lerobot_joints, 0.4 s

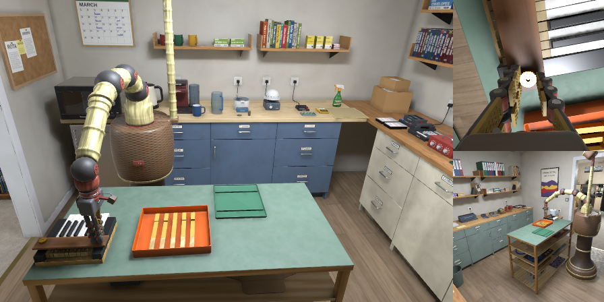R joints 3 59 17 49 0 55 95, 811 -41 95, -1 0 -100, -99 15 1, 22. Torso joints 403. Base. Camera 1715 334 853, -90 10 -42, 10 99 2
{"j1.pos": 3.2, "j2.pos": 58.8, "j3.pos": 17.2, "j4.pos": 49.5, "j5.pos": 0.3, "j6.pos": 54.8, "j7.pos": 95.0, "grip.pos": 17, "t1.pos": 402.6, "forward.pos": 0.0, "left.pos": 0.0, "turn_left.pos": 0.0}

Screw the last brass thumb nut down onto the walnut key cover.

{"j1.pos": 3.2, "j2.pos": 59.0, "j3.pos": 17.2, "j4.pos": 49.4, "j5.pos": 0.4, "j6.pos": 54.6, "j7.pos": 152.5, "grip.pos": 24, "t1.pos": 402.5, "forward.pos": 0.0, "left.pos": 0.0, "turn_left.pos": 0.0}
